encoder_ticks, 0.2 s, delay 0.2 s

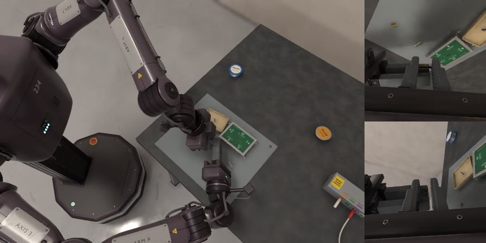R joints 78 28 -92 56 -9 65 134, 638 11 138, -9 99 -7, 42 -3 -91, 16. L joints 126 4 -126 83 -57 15 -11, 616 13 136, 42 1 -91, -1 100 1, 20. Torso joints 608. Camera 594 -269 859, -10 43 -90, 99 15 -3
2931,2365,1005,2688,1944,2790,3569,16,3485,2096,615,2988,1403,2222,1929,20,608

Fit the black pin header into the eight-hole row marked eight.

2930,2366,1006,2691,1944,2788,3568,0,3485,2096,615,2988,1403,2222,1929,17,608
